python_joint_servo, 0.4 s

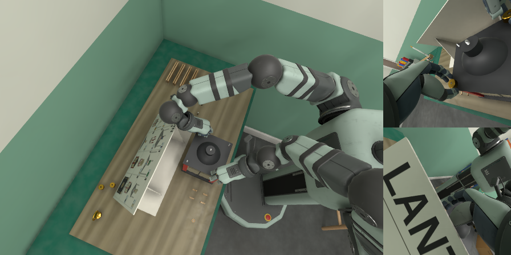R joints 114 0 15 55 -33 -102 -135, 495 -126 194, -7 0 -100, -100 -1 7, 25, tips 13 20 105, 20 58 105, 5 58 105, -8 34 55. L joints 144 -13 53 125 59 0 57, 420 35 193, 7 3 -100, -93 -36 -7, 25, tips 13 -20 104, 20 -58 106, 5 -59 105, -8 -34 55. Torso joints 727. Base. Camera 572 147 880, -6 -38 -92, -100 -5 8
right.servo_j([1.981, -0.003, 0.258, 0.959, -0.571, -1.786, -2.358])
right.gripper.move(0.025)
right.move_thumb(0.013, 0.020, 0.105)
right.move_index(0.020, 0.058, 0.105)
right.move_middle(0.005, 0.058, 0.105)
right.move_ring(-0.008, 0.034, 0.055)
left.servo_j([2.516, -0.235, 0.931, 2.175, 1.029, -0.007, 0.991])
left.gripper.move(0.025)
left.move_thumb(0.013, -0.020, 0.104)
left.move_index(0.020, -0.058, 0.106)
left.move_middle(0.005, -0.059, 0.105)
left.move_ring(-0.008, -0.034, 0.055)
torso.move(0.727)
base.move(0.000, 0.000, 0.000)

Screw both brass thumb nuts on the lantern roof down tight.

right.servo_j([1.981, 0.033, 0.290, 0.976, -0.522, -1.753, -2.309])
right.gripper.move(0.002)
right.move_thumb(0.012, 0.023, 0.105)
right.move_index(0.020, 0.050, 0.106)
right.move_middle(0.005, 0.054, 0.106)
left.servo_j([2.519, -0.197, 0.917, 2.218, 0.986, 0.081, 0.899])
left.gripper.move(0.015)
left.move_thumb(0.013, -0.022, 0.104)
left.move_index(0.020, -0.053, 0.106)
left.move_middle(0.005, -0.050, 0.106)
